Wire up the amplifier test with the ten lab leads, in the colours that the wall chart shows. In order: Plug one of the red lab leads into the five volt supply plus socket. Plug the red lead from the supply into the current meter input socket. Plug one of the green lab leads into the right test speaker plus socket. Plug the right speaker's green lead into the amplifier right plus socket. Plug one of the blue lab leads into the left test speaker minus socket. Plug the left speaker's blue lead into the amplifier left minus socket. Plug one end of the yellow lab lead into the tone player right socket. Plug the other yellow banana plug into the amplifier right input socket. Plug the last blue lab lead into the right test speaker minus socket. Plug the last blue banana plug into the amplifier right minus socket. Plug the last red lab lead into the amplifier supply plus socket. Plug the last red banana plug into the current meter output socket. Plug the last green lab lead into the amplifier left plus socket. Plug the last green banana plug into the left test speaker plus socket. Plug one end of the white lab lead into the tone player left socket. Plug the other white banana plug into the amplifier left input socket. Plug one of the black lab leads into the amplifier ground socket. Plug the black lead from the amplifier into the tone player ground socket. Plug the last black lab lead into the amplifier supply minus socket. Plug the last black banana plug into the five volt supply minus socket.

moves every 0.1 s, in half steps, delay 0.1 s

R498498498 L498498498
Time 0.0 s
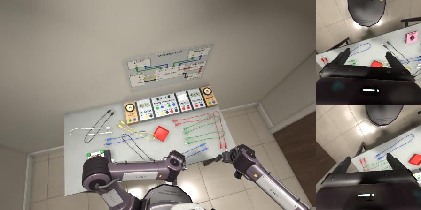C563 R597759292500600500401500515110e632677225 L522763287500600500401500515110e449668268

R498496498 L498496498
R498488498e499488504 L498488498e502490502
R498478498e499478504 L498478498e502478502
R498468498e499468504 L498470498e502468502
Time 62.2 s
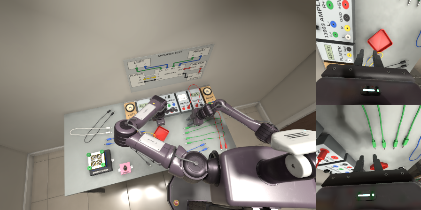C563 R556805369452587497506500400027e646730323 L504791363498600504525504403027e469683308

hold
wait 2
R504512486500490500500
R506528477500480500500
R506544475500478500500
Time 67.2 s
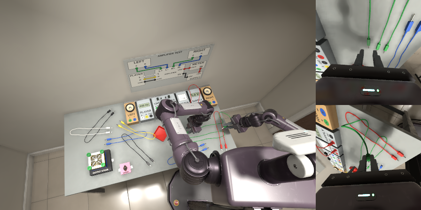C563 R618793357452587514553541426011e705716298 L556806354477597493530500405027e512699342

hold
hold
L504512499497500504500
L508528501497500510500e553512512
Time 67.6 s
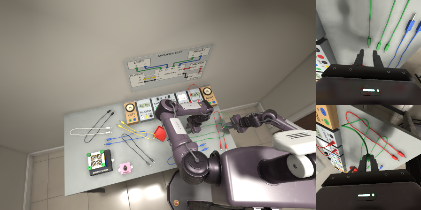C563 R617793357452586515553542426011e705716298 L555806354477597493530500405027e512699341

L508544503496500512500e565516512
L509550505499500510500e558528503
L506544501
L500530498500500502500
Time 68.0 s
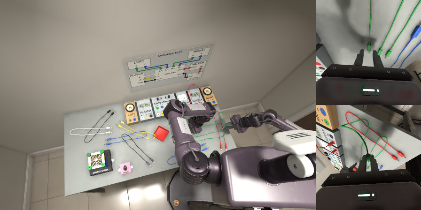C563 R617793357452586514553542426011e705716298 L557815355470595491530500405027e523703343

L496518497
L498510498
R498498498 L500504498
hold
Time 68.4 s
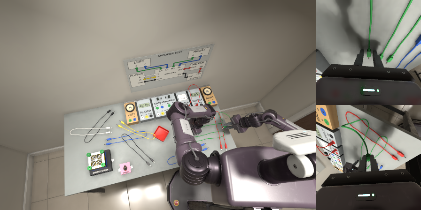C563 R617793357452586515553542426011e705716298 L557820355469595490530500405027e526707342

hold
L498502500500500498473
hold
hold
hold
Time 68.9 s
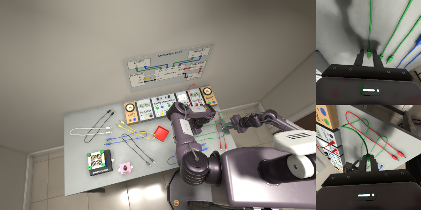C563 R617793357452586515553542426011e705716298 L557820355470595490530500405025e526706342

hold
hold
R498496502502498498500 L496496497
R495492505508494499500 L494490499
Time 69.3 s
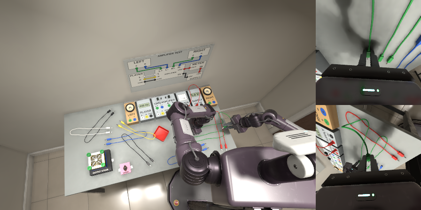C563 R617793357452586515553542426011e705716298 L557820355470595490530500405011e526706342

R492486513516490498500 L491476507506498501500
R491478521523486495500 L488462512516494498500
R487468530531480495500 L481450521527486494500
R482462540538476492500 L473438530538476490500
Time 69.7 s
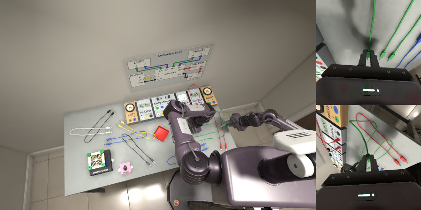C563 R616790360452585520559548435011e706716298 L556815357470595495532505405011e522703343

R479456547542474490500 L465430541547468483500
R478452553544472488500 L458426550550464477500
R479450556545474484500 L451422559551462471500
R479448556545474483500 L446420565551460469500
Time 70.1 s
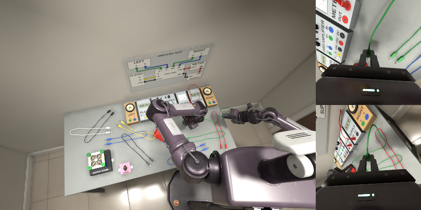C563 R612780372453579539575559470011e706714300 L548798368482595526558531425011e501693339

R479446558545476481500 L441418568551458467500
R479444560546476477500 L436416573552456465500
R479444560546478475500 L434414575550458465500
R483446560547480473500 L432414577550460465500e441476422
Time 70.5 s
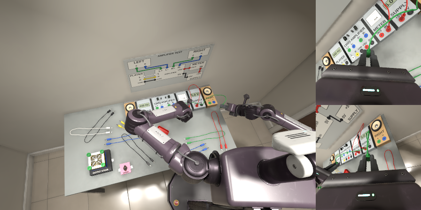C563 R608768386457570557587549505011e703713305 L534780384492582557586534463011e478686322

R483446556545482472500 L436416573550464463500
R484448552543484472500 L443418568550468463500
R487454549539486471500 L451424559546476464500
R489460543534488473500 L460432551541488470500
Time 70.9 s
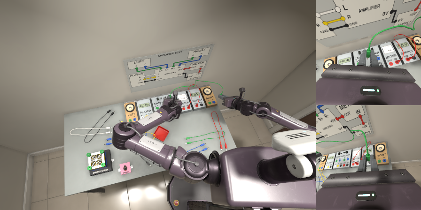C563 R604757399463558572593523529011e700712311 L521762400494559581599514497011e467682306

R491466533530492476500 L470442538536496479500
R494474523523494483500 L480456525528502488500
R498484514514496490500 L490472515521504495500
R501490506 L497484508512504500500
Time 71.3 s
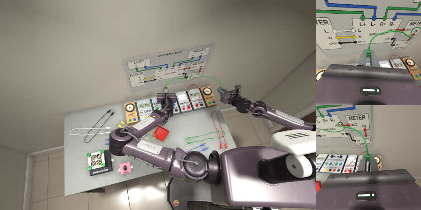C563 R602751406467550580593503537011e697711315 L514752408498541591600500502011e464683299

L502490502506502501500
R502498498500500500500
hold
hold
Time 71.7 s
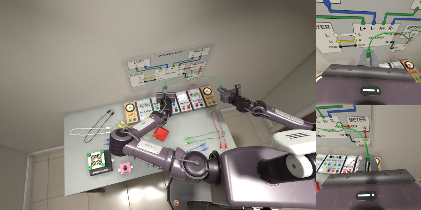C563 R602750407467548581593500538011e697710316 L514750409500535594600500500011e464683299

hold
hold
R503498496 L504498499
R505498497 L507498497
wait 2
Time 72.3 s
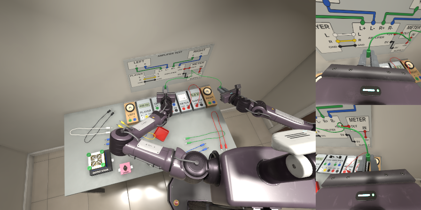C563 R602750407467548581593500538011e697710316 L514750409500535594600500500011e465683299

hold
R498504514 L501498504
R493510533 L500498514
R487516559 L496498526
R482524580 L492500537500498500500
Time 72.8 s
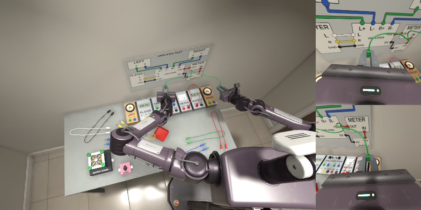C563 R601750409467548581593500538011e695711318 L514750410500535594600500500011e465684300

R477532598 L493504545500498500500
R477540602 L494510554500498500500
R487554575 L497530558500496500500e533512562
R499564532 L504548551500496500500e541522567
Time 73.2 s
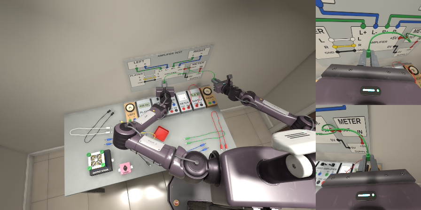C563 R597757429467549581593500538011e681713327 L513751419499535594600500501011e468685307

R516562464 L513554522502496500500e535528548
R528550407 L520554487e527528532
R536548384 L524552459500496500500
R531552387 L524552447
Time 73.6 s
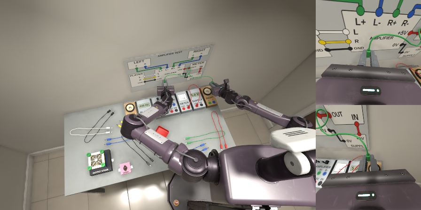C563 R598772427467549581593500538011e682717324 L515764428497535594600500504011e475689317

R523568412 L525556443500498500500e513540506
R517578444 L527554441502498500500e512548498
R507578479 L524544447e512538500
R497566504 L519530456500498500500
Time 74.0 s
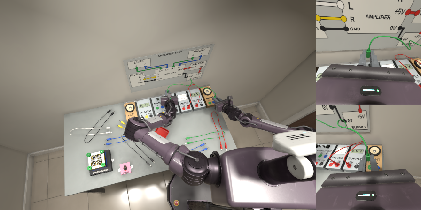C563 R604786407467548581593500538011e688722315 L520776415495535594600500506011e477697317

R496548514 L513518470
R498528514 L507508481500498500500
R501516508 L504504488
R499506504 L505502493
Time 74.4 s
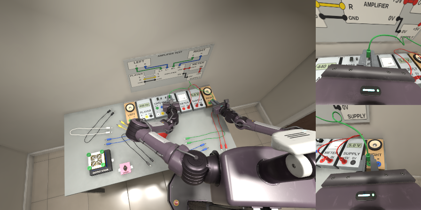C563 R603798410467548581593500538011e682726315 L523781409493535593600499507011e479701317

R502502500
hold
hold
hold
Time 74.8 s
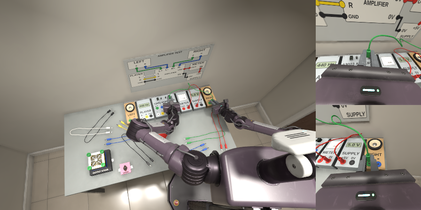C563 R603799411467548581593500538011e681727316 L523781408493535593600500508011e479701318

hold
hold
R500504500
R500510500
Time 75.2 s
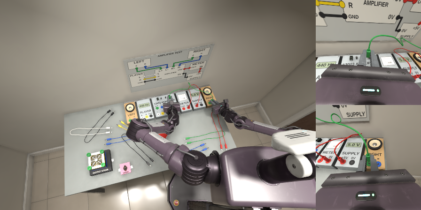C563 R603799410467548581593500538011e681727316 L523781408493535593600500508011e479701318

R500512500
R500510498
R500508498
R502508498
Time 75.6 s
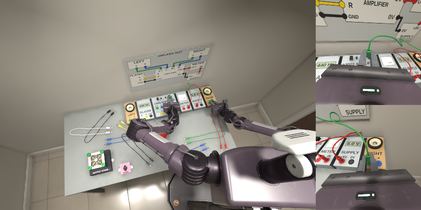C563 R602802411467549581593500538011e679728316 L523781408493535593600500508011e479701318

R502508498
R502508498
R502506498
hold
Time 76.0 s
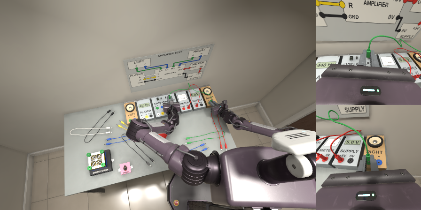C563 R602804411467548581593500538011e678729316 L523781408493535593600499508011e479701318

hold
R502512498
R502522498
R502526498
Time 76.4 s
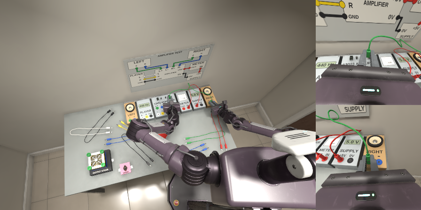C563 R602805411467548581593500538011e677729316 L523781408493535593600500508011e479701318

R502526498 L500498498
R502524498
R502522498
hold
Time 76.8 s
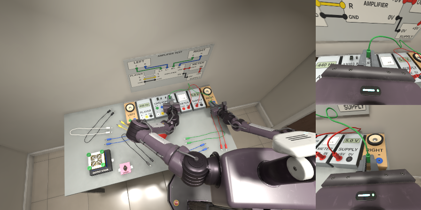C563 R603806411467547582593500537011e675730316 L523781407493535593600500507011e479701318

hold
R502512498
R502504498
R500498498
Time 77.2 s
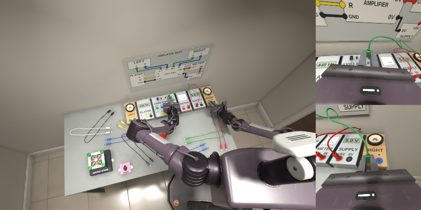C563 R603806411467547582593500538011e675730316 L523781408493535593600500507011e479701318

R500494498
hold
hold
hold
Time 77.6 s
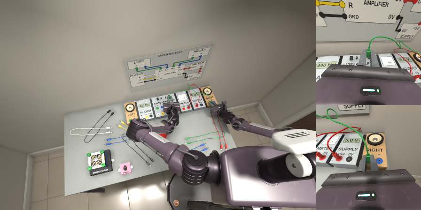C563 R602806411467549581593500538011e676730316 L523781408493535593600500508011e479701318

hold
L503498496
R500494498502500500516
hold
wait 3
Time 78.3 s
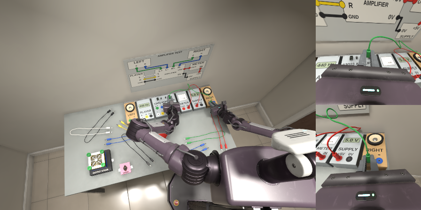C563 R602806411467548581593500538016e676730316 L523781408493535593600500508011e479701318

hold
R505500491
R509496483
R515490468
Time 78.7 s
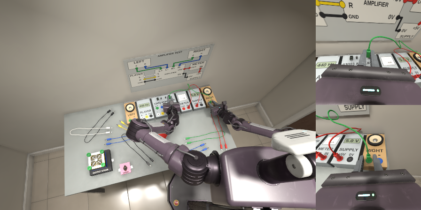C563 R603805410467548581593500538027e677730316 L523781408493535593600499508011e479701318

R517480452e538486488
R506462444 L503506492
R486440447 L504520486e509524497
R459428463 L508528477502498502500e513534496
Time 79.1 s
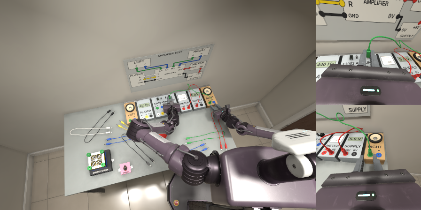C563 R604799400467548581593500538027e685727312 L523782407493535593600500507011e479701318

R434424494 L509530465502496502500
R432430508 L508536473500496500500
R450444498 L503548494
R473462492 L499546510500498500500
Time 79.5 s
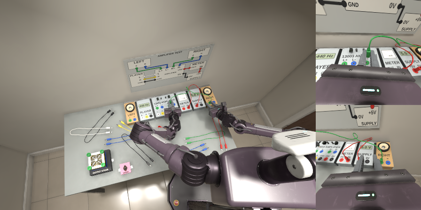C563 R591784398467548581593500537027e684725315 L525791402491535593600500510011e482708317

R489480492 L498534514
L500520512
L501512508
L499504504
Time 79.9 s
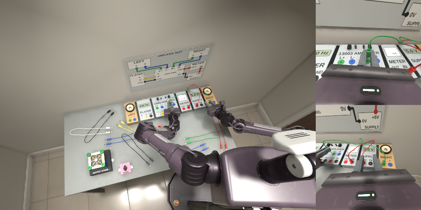C563 R589780397467548581593500538027e684725316 L524798405490535593599500510011e487713319

hold
hold
hold
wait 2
L500506498
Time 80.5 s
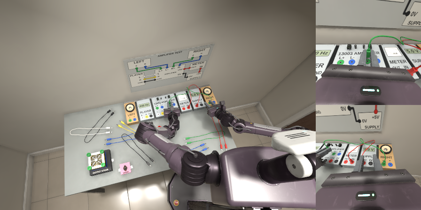C563 R589780397467548581593500538027e684725316 L524798406490535593599500510011e487714319

L500512498
L503512496
L503510496
L502508498
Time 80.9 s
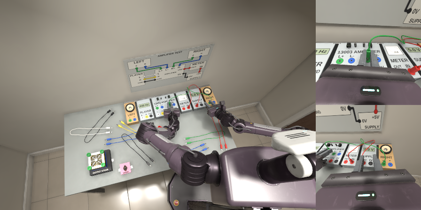C563 R589780397467548581593500538027e684725316 L524801406490535593599500510011e488715319

L502508498
L502508498
L501510496
hold
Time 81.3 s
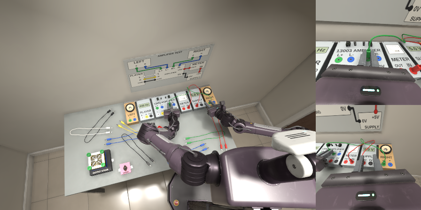C563 R589780397467548581593500538027e684725316 L524803406490534593599500510011e490717319

hold
hold
hold
L501512496
L500522498
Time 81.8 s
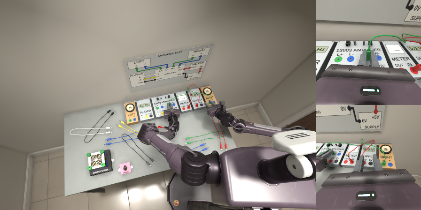C563 R589780397467548581593500538027e684725316 L524803406490534593599500510011e490717319

L500526498
L500530498
L500528498
L500526498
